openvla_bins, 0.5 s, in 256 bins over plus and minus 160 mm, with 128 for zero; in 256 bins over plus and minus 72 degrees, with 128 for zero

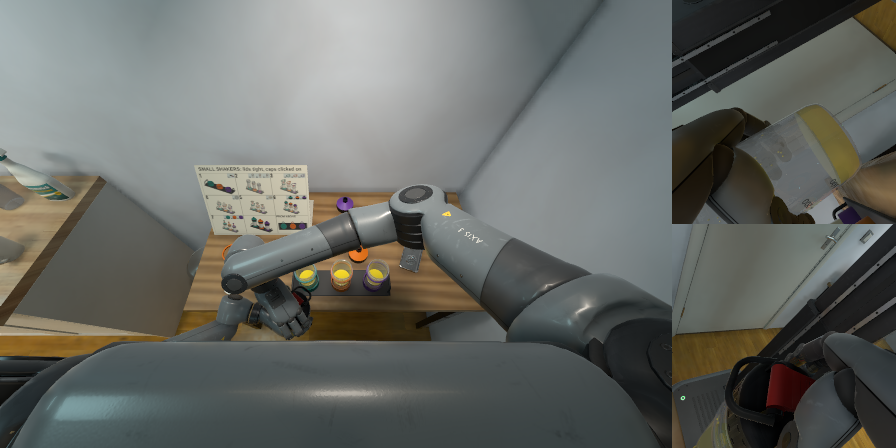R -118 232 604, -2 53 85, 58 70 -42, 92, tips 16 -10 122, 28 99 125, 6 99 125, -17 94 121. L -104 294 733, 86 -27 44, -46 -79 41, 50, tips 20 -10 122, 27 -81 124, 6 -72 127, -15 -77 120. Base. Head 0 58. Camera 1656, 0 -53 -85

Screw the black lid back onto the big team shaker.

125 127 129 128 128 128 206 129 128 128 128 128 128 127 128 128 128 128 128 128 128 128 128 128 128 93 128 128 128 128 128 128 128 128 128 128 128 128 128 128 128 128 128
